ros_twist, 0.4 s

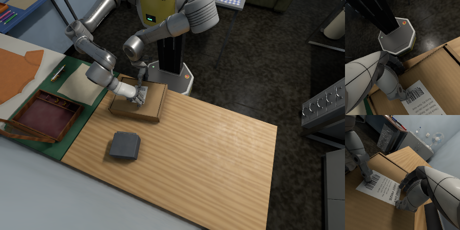R 657 75 83, 0 7 -100, -11 99 7, 36, tips 14 25 134, 25 77 135, 6 77 135, -11 77 131. L 522 51 52, 58 9 -81, 80 12 59, 63, tips 12 -11 134, 25 -90 136, 7 -90 135, -12 -91 131. Base. Camera 996 400 812, -40 -13 -90, -34 94 1

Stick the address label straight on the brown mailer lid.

right_twist: {linear: {x: 0.000, y: 0.000, z: 0.000}, angular: {x: 0.00, y: 0.00, z: 0.00}}
right_gripper: {position: 0.037}
right_thumb: {thumb_x: 0.000, thumb_y: 0.000, thumb_z: 0.000}
right_index: {index_x: 0.000, index_y: 0.000, index_z: 0.000}
right_middle: {middle_x: 0.000, middle_y: 0.000, middle_z: 0.000}
right_ring: {ring_x: 0.000, ring_y: 0.000, ring_z: 0.000}
left_twist: {linear: {x: -0.002, y: 0.008, z: -0.001}, angular: {x: 0.00, y: 0.00, z: 0.00}}
left_gripper: {position: 0.063}
left_thumb: {thumb_x: 0.000, thumb_y: 0.000, thumb_z: 0.000}
left_index: {index_x: 0.000, index_y: 0.000, index_z: 0.000}
left_middle: {middle_x: 0.000, middle_y: 0.000, middle_z: 0.000}
left_ring: {ring_x: 0.000, ring_y: 0.000, ring_z: 0.000}
cmd_vel: {linear: {x: 0.000, y: 0.000}, angular: {z: 0.000}}
